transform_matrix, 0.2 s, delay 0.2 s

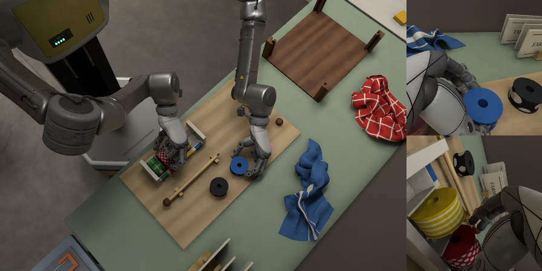R 549 -31 77, 3 -63 -78, 100 -1 5, 66, tips 12 8 134, 26 91 136, 7 90 136, -11 46 62. L 730 134 32, -7 -68 -73, -100 10 1, 53, tips 13 -14 134, 26 -84 135, 7 -82 136, -11 -46 61. Base. Camera 849 -164 1093, -25 24 -94, 69 72 0
right matrix: 0.036 0.999 0.032 0.549 0.776 -0.008 -0.630 -0.031 -0.629 0.048 -0.776 0.077; gripper: 0.066; thumb: 0.012 0.008 0.134; index: 0.026 0.091 0.136; middle: 0.007 0.090 0.136; ring: -0.011 0.046 0.062
left matrix: -0.068 -0.995 -0.071 0.730 -0.729 0.098 -0.678 0.134 0.682 0.005 -0.732 0.032; gripper: 0.053; thumb: 0.013 -0.014 0.134; index: 0.026 -0.084 0.135; middle: 0.007 -0.082 0.136; ring: -0.011 -0.046 0.061
base: 0.000 0.000 0.000

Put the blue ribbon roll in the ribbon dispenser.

right matrix: -0.017 1.000 0.023 0.571 0.912 0.025 -0.410 -0.025 -0.411 0.013 -0.912 0.107; gripper: 0.078; thumb: 0.010 0.004 0.134; index: 0.025 0.098 0.136; middle: 0.007 0.097 0.135; ring: -0.011 0.044 0.070
left matrix: -0.073 -0.995 -0.065 0.731 -0.728 0.098 -0.678 0.134 0.681 -0.002 -0.732 0.032; gripper: 0.038; thumb: 0.014 -0.030 0.133; index: 0.025 -0.075 0.134; middle: 0.007 -0.075 0.133; ring: -0.011 -0.046 0.060
